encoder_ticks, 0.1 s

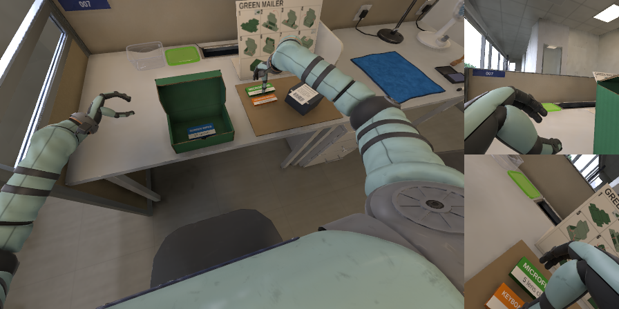R joints 59 56 -41 77 74 -71 47, 657 -311 103, -1 0 -100, 100 5 -1, 71, tips 12 -3 104, 18 81 105, 4 81 105. L joints 31 47 -19 94 97 -26 19, 605 186 147, 25 -83 -50, -93 -6 -37, 36, tips 12 -15 104, 17 -64 105, 3 -63 105. Torso joints 201. Base. Head -16 53. Camera 153 -21 551, 42 -17 -89, -28 -96 5
2723,2680,1576,2925,2890,1244,2585,71,12,-3,104,18,81,105,4,81,105,2403,2577,1828,3115,3148,1751,2268,36,12,-15,104,17,-64,105,3,-63,105,201,0,0,2048,1863,2655

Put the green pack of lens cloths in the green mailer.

2793,2609,1587,2682,2928,1312,2378,71,12,-3,104,18,82,105,4,81,105,2402,2577,1828,3115,3150,1751,2267,36,13,-15,105,17,-64,105,3,-63,105,201,0,0,2048,1863,2655
